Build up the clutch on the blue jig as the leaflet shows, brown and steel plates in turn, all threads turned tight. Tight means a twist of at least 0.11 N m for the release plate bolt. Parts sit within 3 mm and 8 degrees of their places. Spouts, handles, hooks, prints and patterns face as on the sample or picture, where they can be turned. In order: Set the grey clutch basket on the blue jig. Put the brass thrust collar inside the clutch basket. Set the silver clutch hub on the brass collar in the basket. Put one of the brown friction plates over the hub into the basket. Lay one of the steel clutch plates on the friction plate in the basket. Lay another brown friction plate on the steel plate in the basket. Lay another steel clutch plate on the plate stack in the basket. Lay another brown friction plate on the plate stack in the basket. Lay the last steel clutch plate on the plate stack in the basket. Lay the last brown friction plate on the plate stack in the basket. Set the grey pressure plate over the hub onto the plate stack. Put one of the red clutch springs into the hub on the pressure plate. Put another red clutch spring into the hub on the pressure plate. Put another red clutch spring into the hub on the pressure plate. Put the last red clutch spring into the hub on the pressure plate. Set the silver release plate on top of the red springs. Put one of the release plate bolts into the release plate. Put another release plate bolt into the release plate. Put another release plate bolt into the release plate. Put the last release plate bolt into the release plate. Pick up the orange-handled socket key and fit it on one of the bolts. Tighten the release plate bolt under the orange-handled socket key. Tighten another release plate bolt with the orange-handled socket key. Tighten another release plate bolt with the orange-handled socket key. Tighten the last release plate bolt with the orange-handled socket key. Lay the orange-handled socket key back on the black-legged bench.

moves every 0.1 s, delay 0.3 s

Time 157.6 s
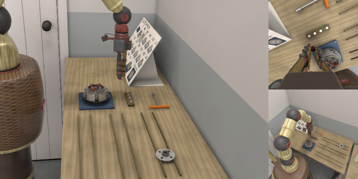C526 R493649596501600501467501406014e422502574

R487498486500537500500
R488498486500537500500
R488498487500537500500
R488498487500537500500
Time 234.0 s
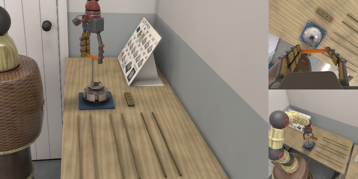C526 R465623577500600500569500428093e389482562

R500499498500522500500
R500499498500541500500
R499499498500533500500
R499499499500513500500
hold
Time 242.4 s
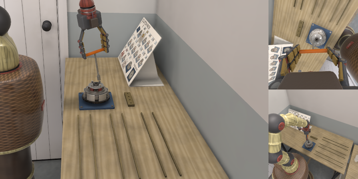C526 R466619583514598510419517444093e380481561

R500503498
R500504498
R500502498
R500500497
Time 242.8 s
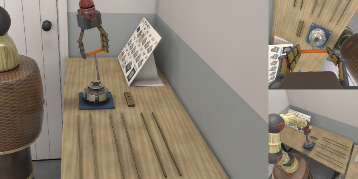C526 R467620583514598510419517444093e381481561

R500500496
R501500496
R502499496
R502499498
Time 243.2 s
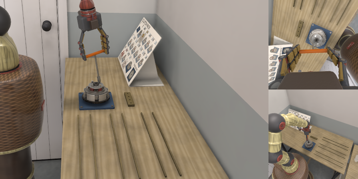C526 R467621582514598510419518444093e382482561

R502499501
R501499504499502499500
R501499506498503500500
R506498507496500503500
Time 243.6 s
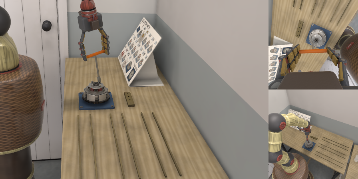C526 R468621582513599511419517444093e383482561

R510498507495496507500
R508498504497496506500
R503499501
hold
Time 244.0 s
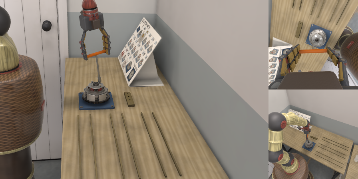C526 R469621585510599505418511444093e389482564

hold
hold
R502500501499501502500
R504501502497501504500
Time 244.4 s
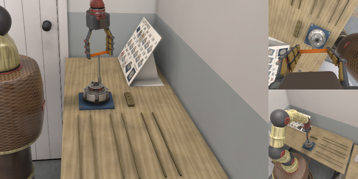C526 R471621585505600503419506442093e391482564

R503501502497501504500
R501501501
R499499500500500501500
R498498499500500500500
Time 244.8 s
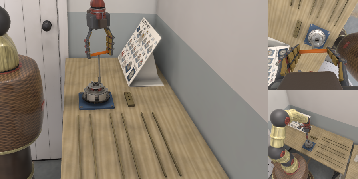C526 R472622586502600500418502442093e395483566

hold
hold
R499499499500500501520
hold
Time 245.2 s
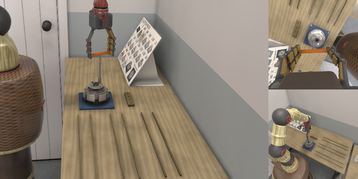C526 R472622587501600500418500443093e396484566

hold
hold
hold
hold
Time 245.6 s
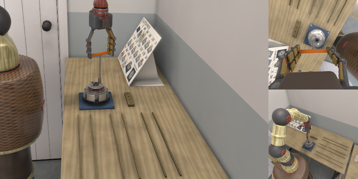C526 R473622587500600499418500443093e396484566

hold
hold
hold
hold
R501499497
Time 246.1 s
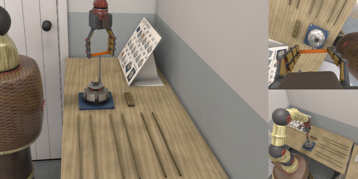C526 R472622587500600499418500443106e396484566

R508499491
R517499486501500500500
R522499494501498500500
R521499506500496500500
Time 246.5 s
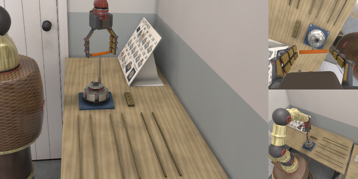C526 R474622585500600499418500443113e397484566

R507499515500494499500
R490498518500493499500
R478497525500492499500
R476497533500491500500
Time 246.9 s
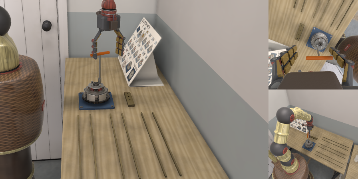C526 R481623586499600500421500439113e403486567

R490499538501491500500
R507499538501493500500
R524499528501495501500
R533499515501495501500
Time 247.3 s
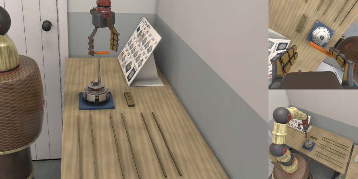C526 R474622600501600500429500429113e400485571

R534498496501495500500
R528498480501495499500
R514498467501495499500
R502498464500495499500
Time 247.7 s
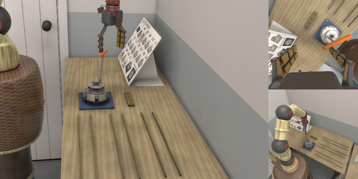C526 R487623607499600500435499424113e410489575

R496498475500496499500
hold
hold
hold
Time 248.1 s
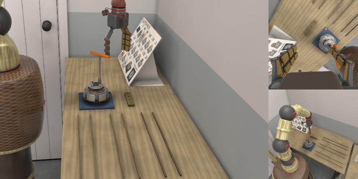C526 R490622594500600501440501420113e410488571

hold
hold
R498498497
hold
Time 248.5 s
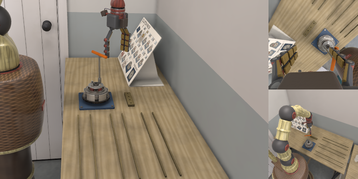C526 R490623595500600500441500420113e410488571

R499498498
hold
hold
R484499490500498500500
R469499484500496500500
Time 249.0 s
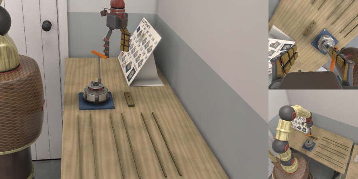C526 R490622594500600500441500420113e410488571

R458498491500495500500
R459497506500495500500
R468498524500495500500
R482499535500494501500
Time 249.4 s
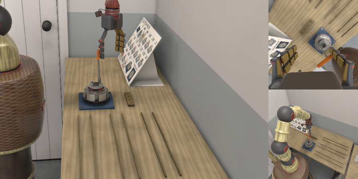C526 R480622591500600500444501417113e402485568

R500500538500494501500
R515499534500495501500
R527499521501495501500
R534498506501495500500
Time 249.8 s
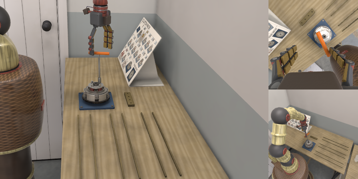C526 R472622604501600500451500413113e399485572

R531498487501495500500
R523497473501495499500
R507498464501494499500
R491498462500494499500
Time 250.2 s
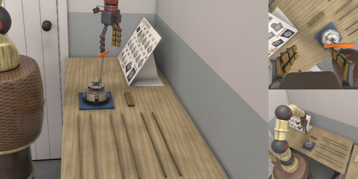C526 R485623607499600500458499409113e409488575

R474499470500495499500
R463498482500495500500
R459498500499495500500
R462499515499494500500
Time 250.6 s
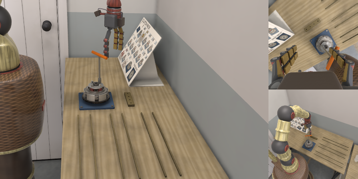C526 R483623594500600501465501406113e404486569

R474500529499494500500
R489499536500495501500
R507499536500495501500
R521499528501495501500
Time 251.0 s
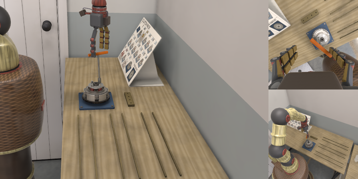C526 R468623599501600500473500404113e395484569

R531498513501495500500
R534498496501495500500
R527498479501495500500
R516498467501495500500
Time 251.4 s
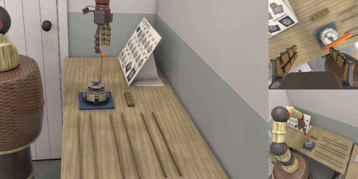C526 R476623611500600499480499402113e403487575

R499497462501494499500
R483498464500494499500
R468498475499495499500
R459499489499495499500
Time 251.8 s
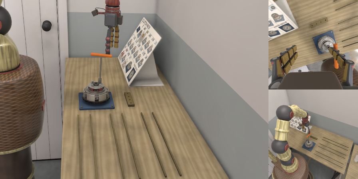C526 R483623599499600501488501401113e406487572

R460499507499494500500
R466499522499494501500
R482499533500495501500
R497499536500495501500
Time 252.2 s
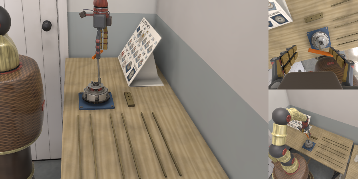C526 R468623595501600500496500400113e394484568

R515499531501495501500
R527498522501495500500
R533498504501495500500
R532498488501495500500
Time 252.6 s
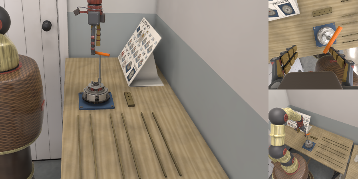C526 R466623609500600499504499400113e396485573

R522498472501495500500
R508498463501494499500
R490498462500494499500
R479498467500495499500
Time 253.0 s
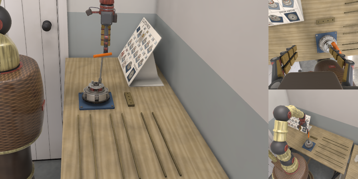C526 R479623606499600500511500401113e404487574

R488499480499497499500
R505499491
R513500492
R507500485
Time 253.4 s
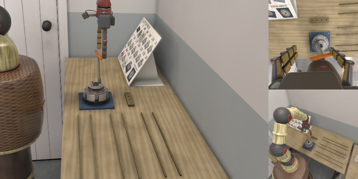C526 R474623593501600501518501402113e398485568

R492498482500496500500
R481496485500493500500
R483496492500494500500
hold
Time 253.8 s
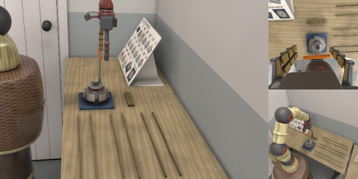C526 R476623588500600500520500402113e399485567

R500500500
hold
hold
hold
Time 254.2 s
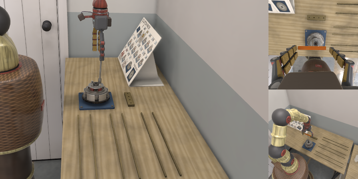C526 R472623587500600500525500403113e397484566

hold
R498498499
hold
hold
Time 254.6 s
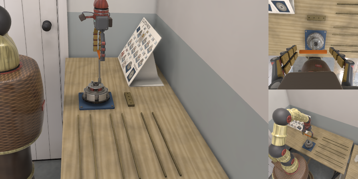C526 R472623586500600500525500403113e396484566

hold
hold
hold
hold
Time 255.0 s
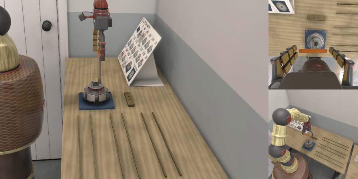C526 R472623587500600500525500403113e397484566

hold
R499499499500503499489
R499500500500505499471
hold
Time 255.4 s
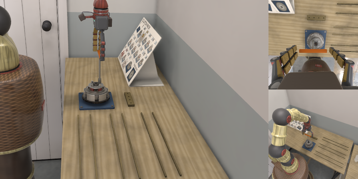C526 R472623587500600500525500403113e396484566

hold
hold
hold
hold
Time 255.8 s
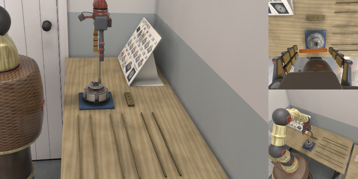C526 R472623587500600500521500402102e396484566

hold
hold
hold
hold
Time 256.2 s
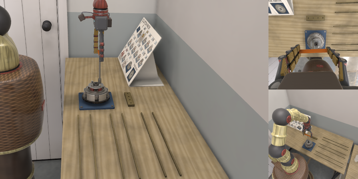C526 R472623587500600500521500402093e396484566

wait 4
R500499499
hold
hold
hold
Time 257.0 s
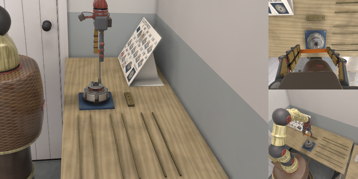C526 R472623587500600500521500402093e396484566

R500500499500520500500
R500500499500540500500
R499500498500549499500
R498500498500549499500
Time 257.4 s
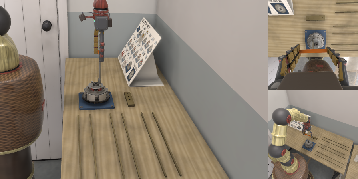C526 R473623587500600500511500401093e397484566

R499500498500549499500
R499500498499550500500
R499500499499550500500
R498500498499550500500
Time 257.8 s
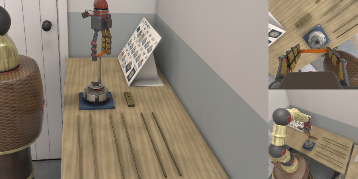C526 R473623587500600500445500417093e397484566

R498500498500550500500
R498500498500547500500
R498500499499530500500
hold
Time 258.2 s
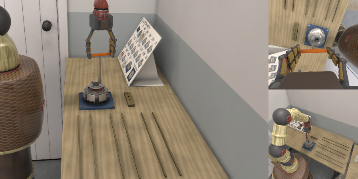C526 R473623587500600500404500473093e397484566

R499500499500503500500
hold
hold
R499500499500498500500
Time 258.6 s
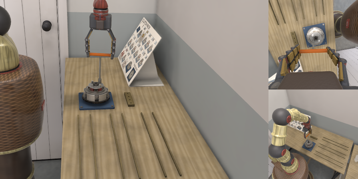C526 R473623587501600500400501498093e397484566

R499499499500494500500
R500498498
R499496498
R499493499
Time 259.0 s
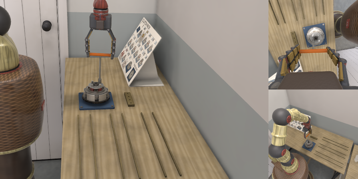C526 R473623587500600500400500495093e397484566

R499491499
R499490499
R499490499
hold
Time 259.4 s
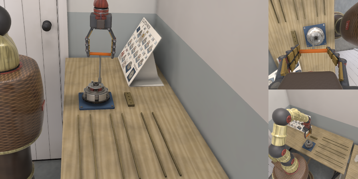C526 R473621587500600500400500493093e396483566

R499496499
hold
hold
R494499499500504499500
